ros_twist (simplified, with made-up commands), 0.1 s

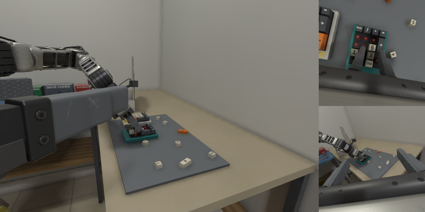R 374 -127 265, 44 89 -7, 90 -45 0, 110. L 430 283 53, 52 14 -84, 26 -96 0, 30. Camera 449 -286 299, 10 95 -28, 99 -10 2

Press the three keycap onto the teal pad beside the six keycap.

right_twist: {linear: {x: 0.000, y: 0.000, z: 0.000}, angular: {x: 0.00, y: 0.00, z: 0.00}}
right_gripper: {position: 0.110}
left_twist: {linear: {x: 0.006, y: -0.010, z: 0.012}, angular: {x: 0.00, y: 0.00, z: 0.00}}
left_gripper: {position: 0.030}
